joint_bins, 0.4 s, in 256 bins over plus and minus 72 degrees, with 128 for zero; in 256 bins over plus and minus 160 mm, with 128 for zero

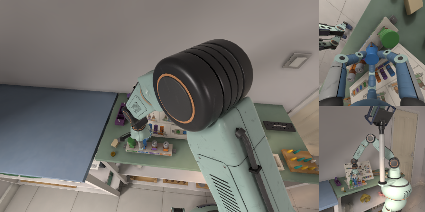R joints -45 37 109 -6 32 41, 333 335 899, -1 -1 -100, 99 15 -1, 29, tips 0 -22 146, 19 11 146, -19 12 146. Torso joints 316. Base. Camera 44 218 1562, 62 7 -78, 11 -99 0

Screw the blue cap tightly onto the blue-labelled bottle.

128 128 128 129 128 170 26 128 128 128 128 128 128 128 128 128 128 128 128 128
